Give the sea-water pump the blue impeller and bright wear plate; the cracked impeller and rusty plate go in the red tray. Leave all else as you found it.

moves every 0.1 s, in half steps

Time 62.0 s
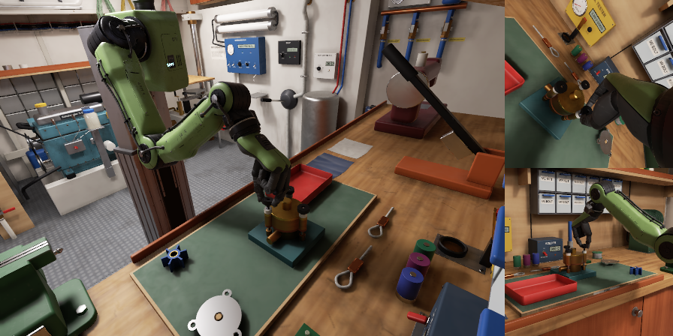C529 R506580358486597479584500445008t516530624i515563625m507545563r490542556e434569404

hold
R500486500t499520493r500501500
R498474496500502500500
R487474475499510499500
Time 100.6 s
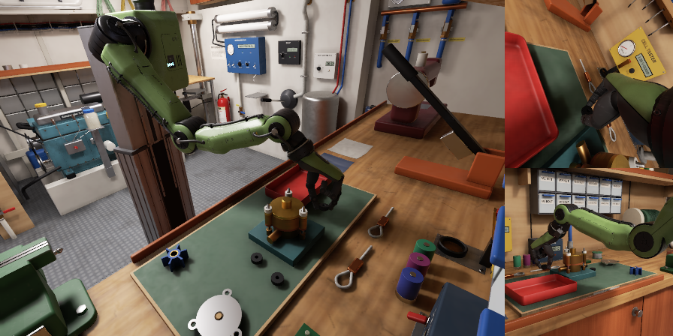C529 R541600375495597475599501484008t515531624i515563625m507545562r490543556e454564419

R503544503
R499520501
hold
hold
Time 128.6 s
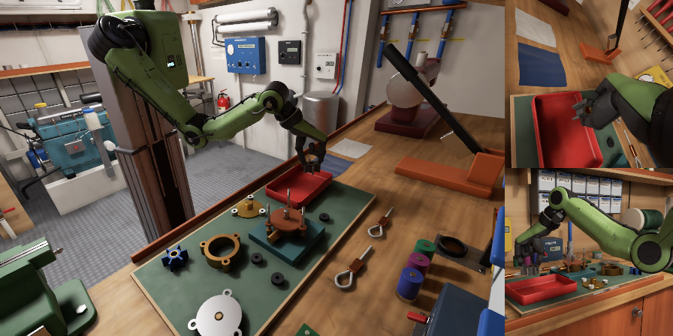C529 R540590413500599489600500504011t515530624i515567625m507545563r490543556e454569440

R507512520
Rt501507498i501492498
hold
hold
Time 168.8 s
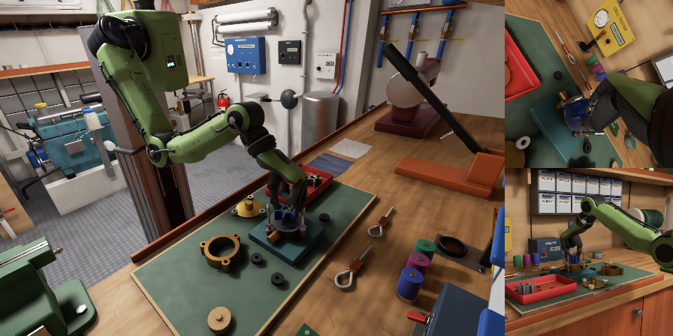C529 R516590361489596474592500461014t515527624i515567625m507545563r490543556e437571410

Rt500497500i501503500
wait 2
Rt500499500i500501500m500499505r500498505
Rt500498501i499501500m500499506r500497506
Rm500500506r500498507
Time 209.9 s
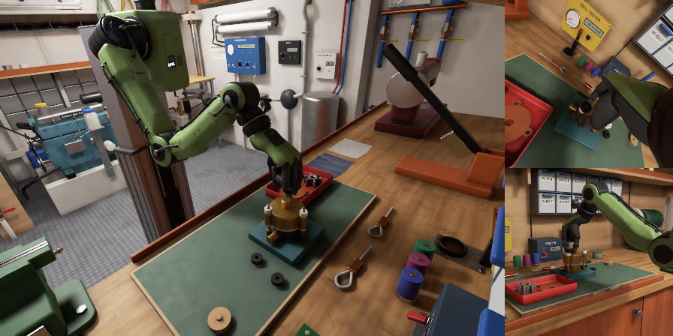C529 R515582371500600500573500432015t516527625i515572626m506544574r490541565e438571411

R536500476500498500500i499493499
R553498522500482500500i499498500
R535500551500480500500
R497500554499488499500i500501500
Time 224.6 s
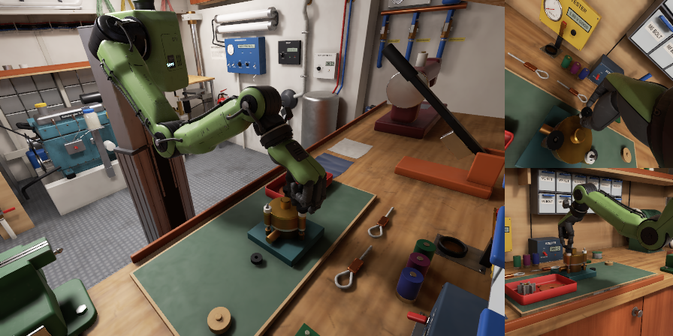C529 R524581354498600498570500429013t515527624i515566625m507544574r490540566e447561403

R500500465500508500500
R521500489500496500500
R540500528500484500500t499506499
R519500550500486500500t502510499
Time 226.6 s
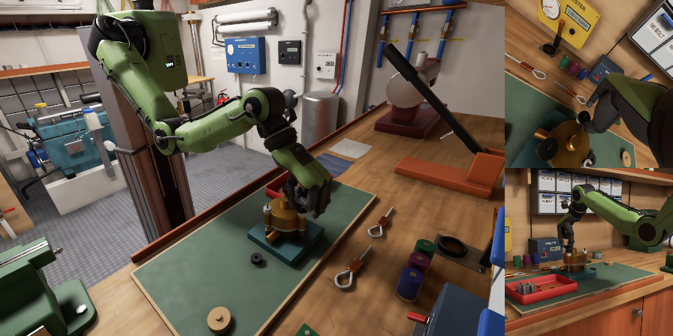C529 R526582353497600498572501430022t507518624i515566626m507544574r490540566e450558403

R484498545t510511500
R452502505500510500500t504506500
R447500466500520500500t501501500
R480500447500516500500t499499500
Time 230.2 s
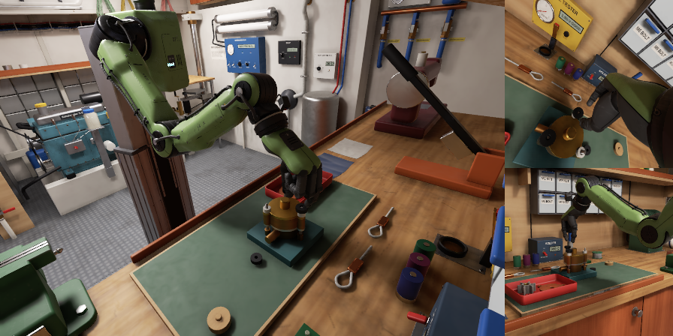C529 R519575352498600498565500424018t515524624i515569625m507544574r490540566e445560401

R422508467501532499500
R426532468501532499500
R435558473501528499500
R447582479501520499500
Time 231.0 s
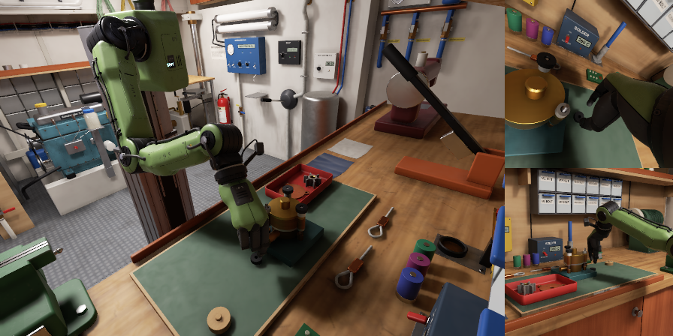C529 R497598343500600500540500409018t515524624i515569625m507544574r490540566e424570399

R496512499
R500500500
hold
hold
R504514504500496500500
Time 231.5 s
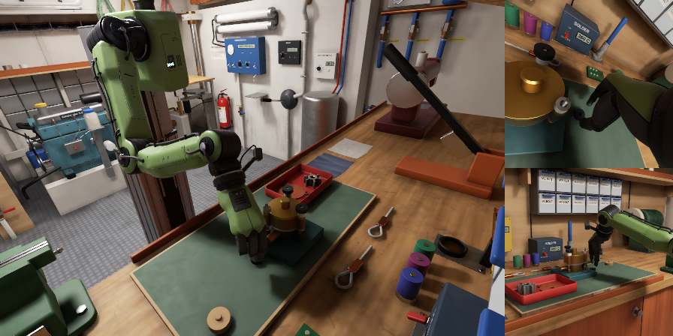C529 R497600343500600500540500408018t515524624i515569625m507544574r490540566e423570399

R509530505500492500500
R507534507
R503526503500496500500
R500516500
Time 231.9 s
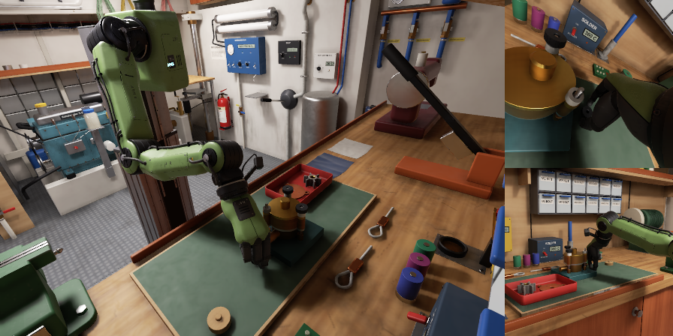C529 R498606343500600500544500410018t515524624i515569625m507544574r490540566e423571401

hold
hold
Rt500505500i500497500
Rt500506500i500496500
hold
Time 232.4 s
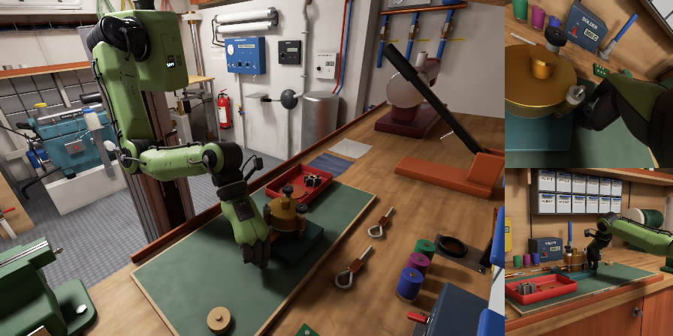C529 R498606344500600500544500410014t515526625i515567625m507544574r490540566e423571401

Rt500506499i500496500
Rt500505500i500496500
Rt500501500i499500500
Rt501507498i501493498m500500499r500500499
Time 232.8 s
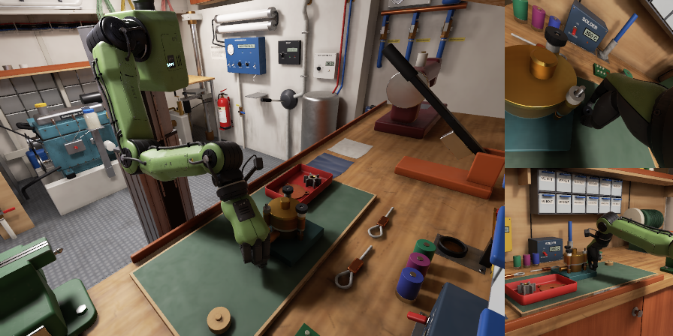C529 R498606343500600500544500410010t515529625i515565626m507544574r490540566e423571401

Rt501514495i502486495m500500497r500500497
Rt502520493i503481493
Rm500500497r500500497
Rm500500497r500500497
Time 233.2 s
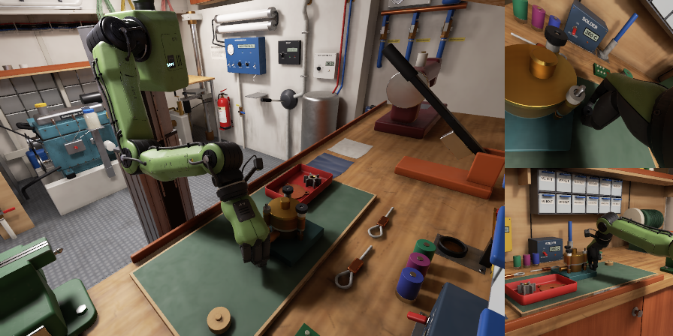C529 R498606343500600500544500410008t515531624i515563625m507544571r490540563e423571401

Rm500500497
Rm500500497r500500497
hold
Rm500500497r500501497
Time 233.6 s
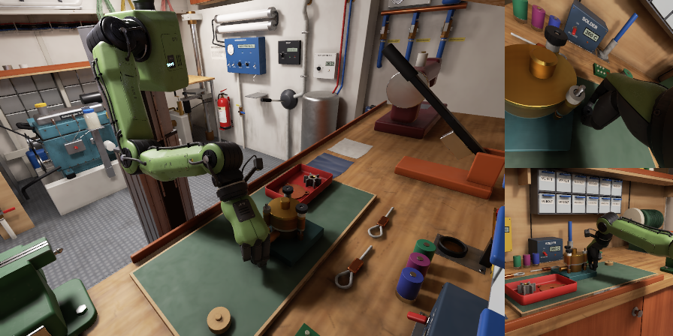C529 R498606343500600500544500410008t515531624i515563625m507544568r490540559e423571401

R500492500
R500480500499500501500m500500497
R503456503m500500497r500501499
R505432510500502500500
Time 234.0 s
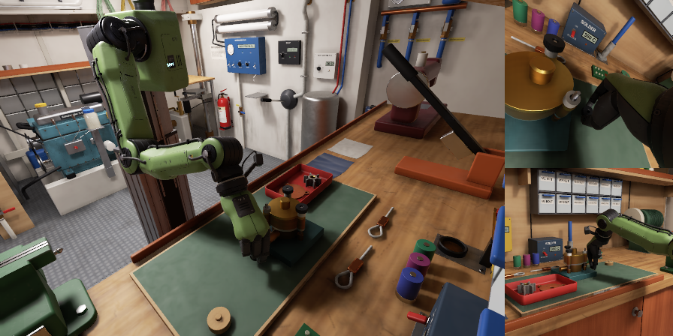C529 R498602343500600500544500410008t515531624i515563625m507544564r490541557e423571400

R508414515500502500500
R511404521m499501499r500502499
R517406529501494501500
R525412541501488501500
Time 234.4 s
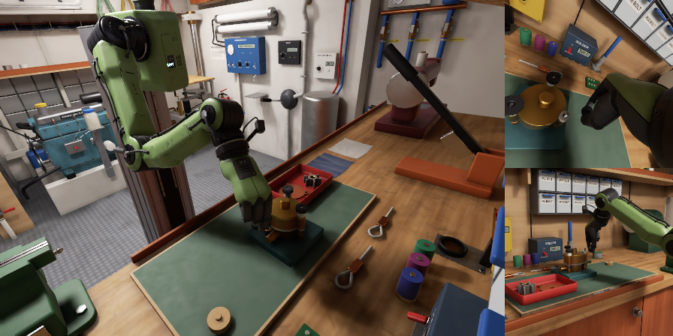C529 R500583348500600499544500410008t515531624i515563625m506545562r490543556e429567398

R526440548500484500500
R528480552500480500500
R522506541500482500500
R512508522
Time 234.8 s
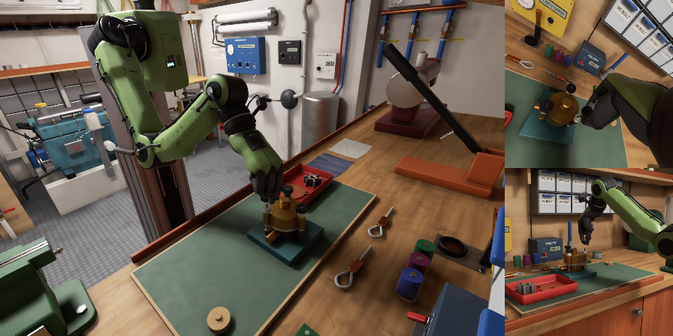C529 R505576357500600499556500417008t515531624i515563625m506545562r490544556e434568402

R503502506
hold
hold
hold
R497510503
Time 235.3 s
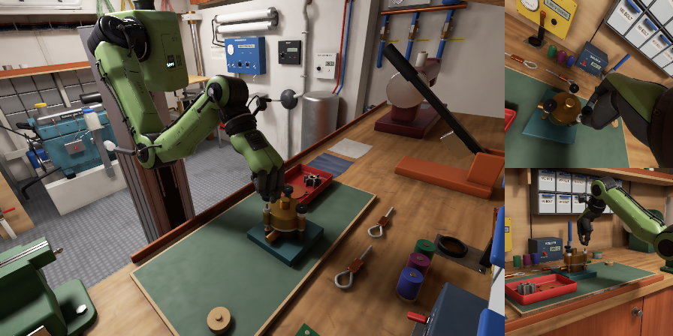C529 R506577358500600500556500417008t515531624i515563625m506545562r490544556e434568402

R493522502500502500500
R494526500
R499522499
hold
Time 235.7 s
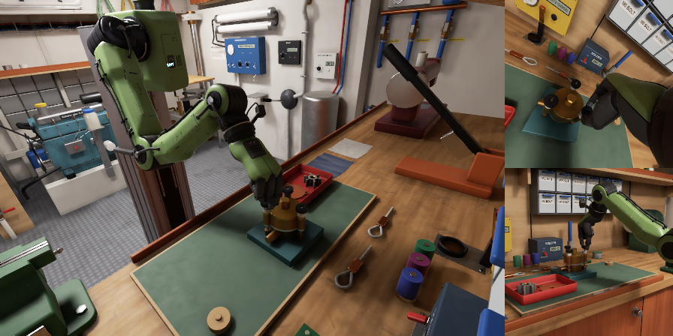C529 R505581358500600500556500417008t515531624i515563625m506545562r490544556e432570403

R501504501500500500500
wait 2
R500500500t501510498i502491498
R499500499t499500500i500499500
R499498499t500499500i500501500
R498498496
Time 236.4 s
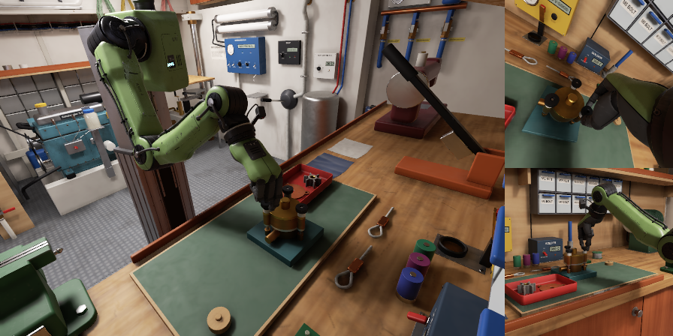C529 R505582358500600500556500417011t515529624i515564625m506545562r490544556e431570403

R493496478500508500500
R493494466500512500500
R519496488500498500500i500499500
R545498522500480500500t500506499
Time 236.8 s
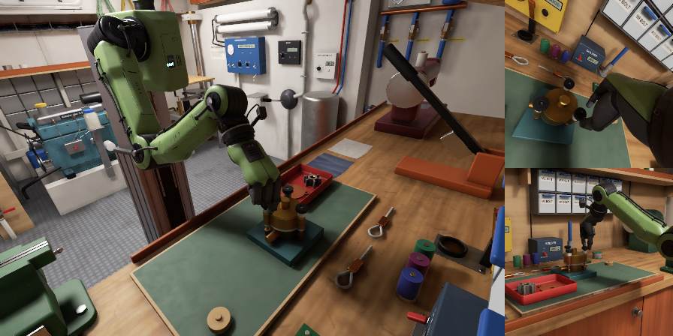C529 R505581355500600500553500415018t512522625i515564625m506545562r490544556e433568401

R529500545500480500500t503509498
R495500547t508513498
R457502515500510500500t503506499m500500501r500499501
R442498474500524500500t500498500i499501500m500499505r500498505
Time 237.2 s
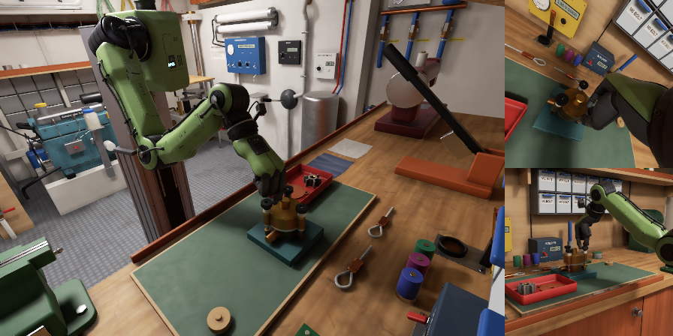C529 R506581362501600500558500419009t516532623i516567625m506545562r490543556e432571405

R467500451500522500500t499496501i499499500m500499506r500498506
R503502452500510500500i499491499m500499505
R543498485500490500500i500497500m500500502r500499503
R559500527499476501500t500499500i500500499m500500502r500499503
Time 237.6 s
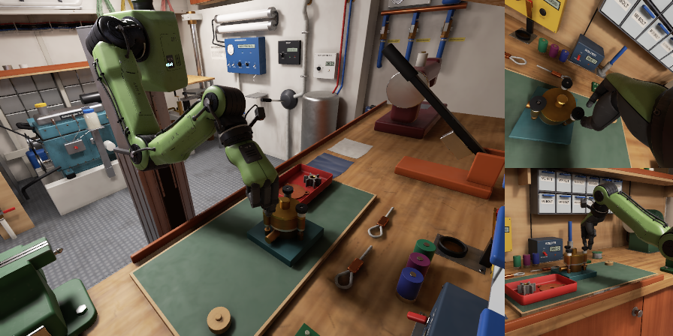C529 R504581354500600500553500415014t511526624i515566626m506544568r490541562e432568401

R532500551500478500500m500500502
R492500547t511508500m500500502
R454502512500510500500i500500501m500500502r500500501
R442500474500524500500t501501500i500500501m500500502r500500501
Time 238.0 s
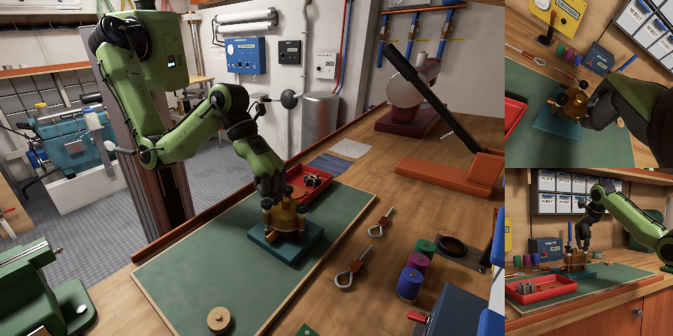C529 R507581362500600500560500420013t516527624i515566625m506544570r490540564e431571405

R468500452501522501500t499500500m500500502r500500501
R508502453i500491498m500500502
R545498487500490500500i500497499m500500502r500500501
R558500526500476500500i499500500
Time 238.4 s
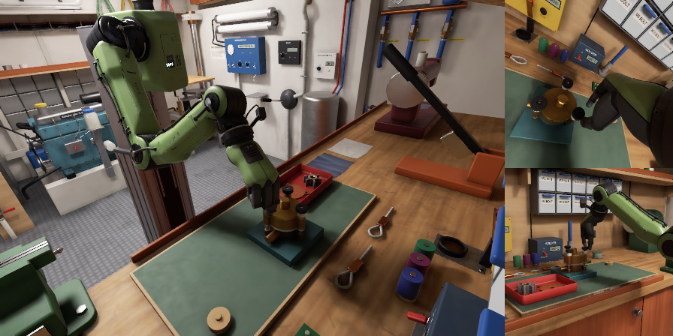C529 R505581354499600500553501415015t510525624i515566625m506543573r490540565e433568401

R531498549499480499500i500501500
R492500547t510509500
R454502512500510500500
R442500474500524500500t501501500
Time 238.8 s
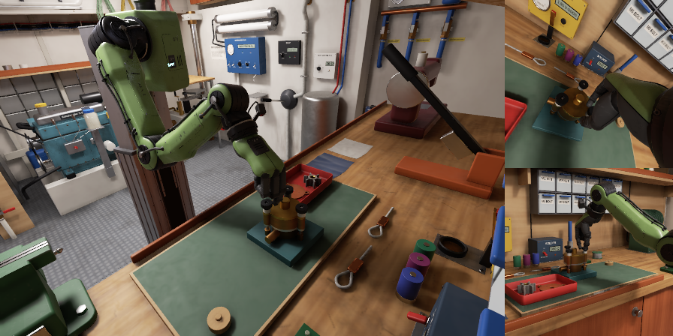C529 R505581362501600500558499419013t516528624i516569626m506544574r490540566e431571405

R468502452501522501500t499499500
R508502453500508500500i499492499
R546498485500490500500
R558498526500478500500i500499500
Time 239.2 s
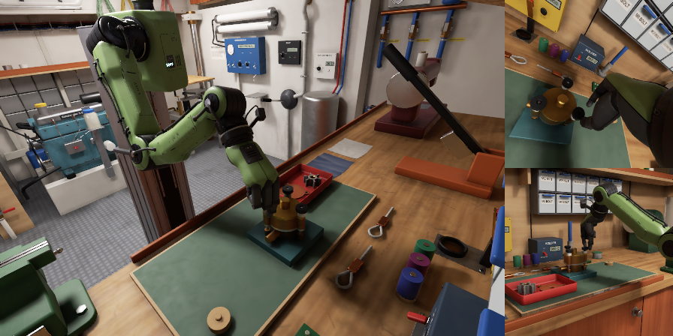C529 R503581354500600500552500414014t515526625i515567625m506544574r490540566e432568401

R531498549499480499500
R491500549t510509499
R454502515500510500500
R444500476500524500500t501501500
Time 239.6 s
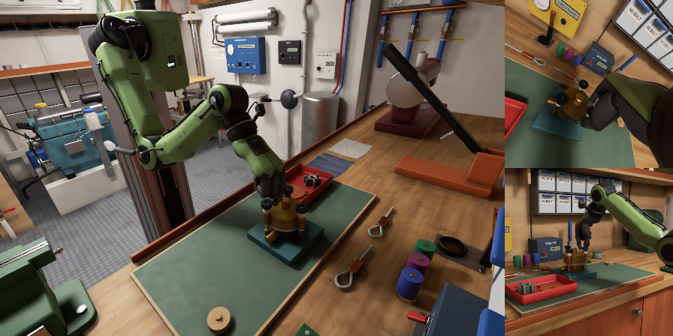C529 R506581362500600500560499420013t516527624i515566625m506544574r490540566e431571405

R469502450501522501500t499500501
R506502452501510501500i499491499
R545498487500490500500t499500500i499497500
R558500526500476500500i499500500
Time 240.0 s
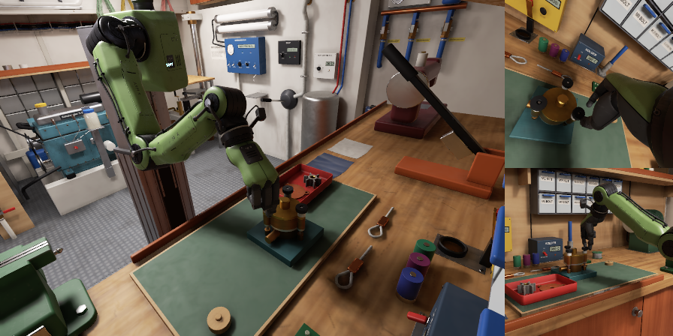C529 R505581354500600500553500415015t510525625i515566625m506544574r490540566e432568401

R531498549499478499500i500501500
R492498547t510509500
R454502512500510500500t504505499
R442500477500524500500t501501500
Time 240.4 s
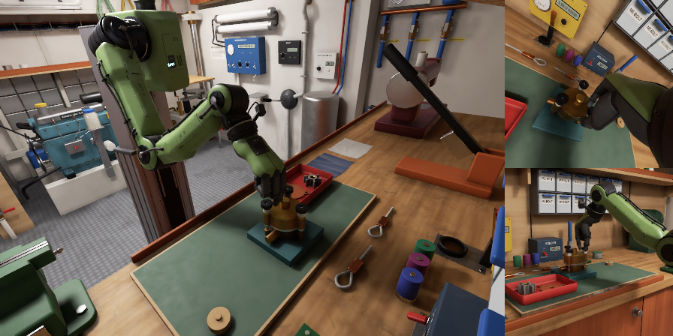C529 R505581362501600499559499419014t516528624i516569626m506544574r490540566e431571405

R475502474501514501500i499497499
R515502489501498501500t499499500i500491498
R528498499i500495499
Ri500496500
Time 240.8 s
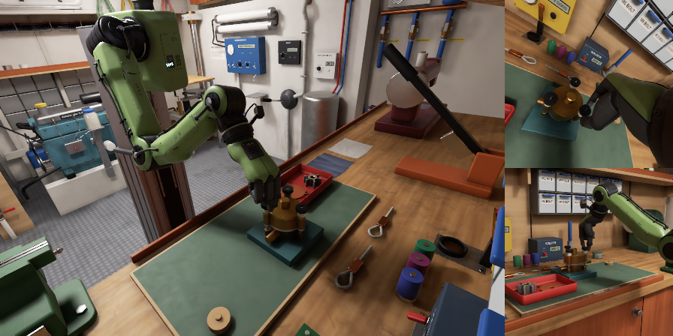C529 R504581358500600500555500417013t515527624i515566625m506543574r490540566e432570403

Ri500498500
Ri500499500
Ri501500500
Ri500501500
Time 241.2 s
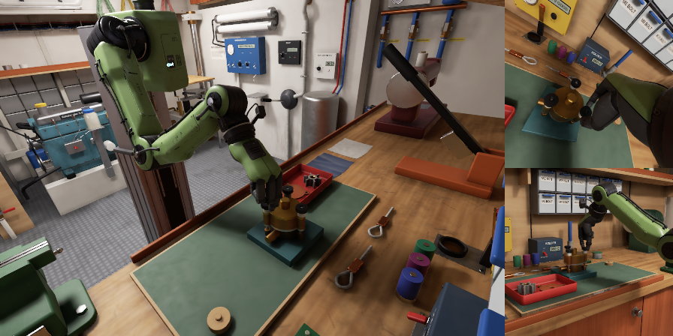C529 R505581358500600500556500417012t515527624i515566625m506544574r490540566e432569403

R498500490500504500500
R490500469500510500500
R503500473500504500500
R536500505500486500500
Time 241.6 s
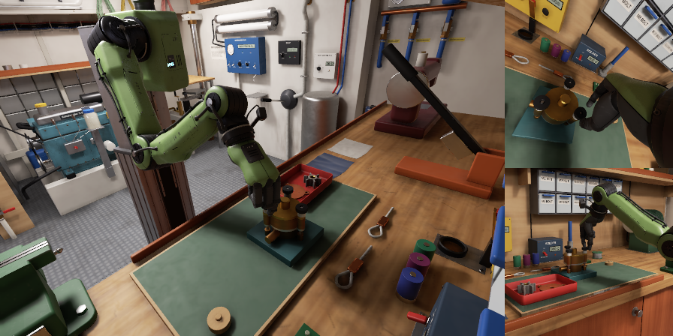C529 R504581355500600500552500415016t515524625i515566625m506544574r490540566e432568401

R540500536499478499500t501505499
R512498552499484499500t506509499
R473500532500500500500t506510499
R445500496501518499500t501502500
